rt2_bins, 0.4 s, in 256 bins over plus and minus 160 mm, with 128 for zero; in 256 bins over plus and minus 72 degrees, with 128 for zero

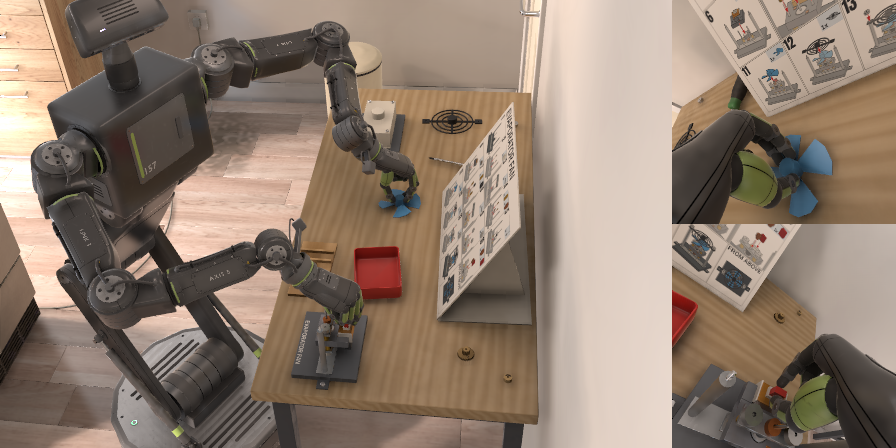R 603 -44 947, 9 3 -100, 90 42 9, 3, tips 15 35 123, 16 61 125, 7 45 63, -10 43 56, -22 41 51. L 436 387 886, 0 0 -100, -67 -75 0, 15, tips 15 -33 124, 24 -62 125, 6 -62 125, -10 -40 61, -21 -40 56. Base. Camera 1350 -926 2193, -49 58 -65, 80 60 -7

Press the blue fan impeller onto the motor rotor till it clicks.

0 128 127 138 128 128 128 245 128 128 128 128 128 128 128 128 129 128 128 129 128 128 128 129 127 137 128 128 128 254 128 127 127 128 128 128 128 129 128 128 127 125 127 128 126 128 128 128
